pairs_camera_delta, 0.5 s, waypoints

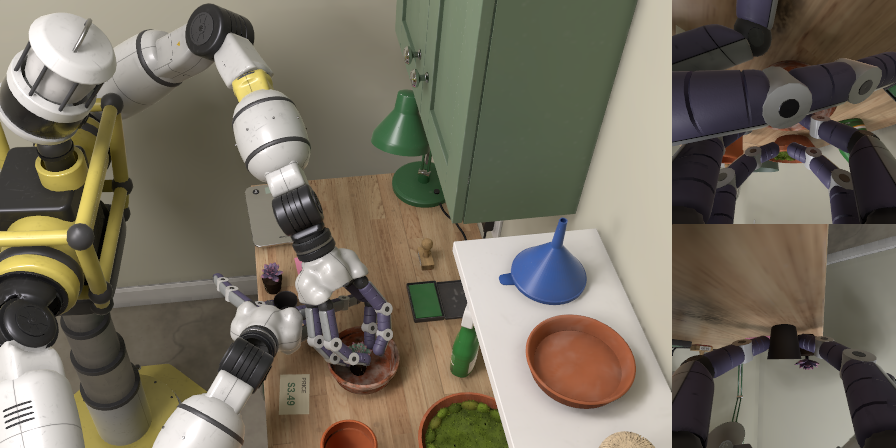R -115 171 1909, 18 -30 94, -98 -14 14, 43, tips 29 -34 229, 29 35 237, -29 160 210, -29 -160 210. L 59 269 1756, 41 88 24, 77 -47 44, 44, tips 29 34 235, 29 -35 235, -29 -20 231, -29 18 231. Camera 1559, -1 -69 -73

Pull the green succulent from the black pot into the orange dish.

R: position x=+0 y=+0 z=+0 rotation rx=+0.0 ry=+0.0 rz=+0.0 grip=-15 thumb thumb_x=+0 thumb_y=+6 thumb_z=-2 index index_x=+0 index_y=-11 index_z=-3 middle middle_x=+0 middle_y=+0 middle_z=+0 ring ring_x=+0 ring_y=+0 ring_z=+0 | L: position x=+0 y=+2 z=+2 grip=+36 thumb thumb_x=+0 thumb_y=+19 thumb_z=+0 index index_x=+0 index_y=-16 index_z=+0 middle middle_x=+0 middle_y=-27 middle_z=+3 ring ring_x=+0 ring_y=+28 ring_z=+3
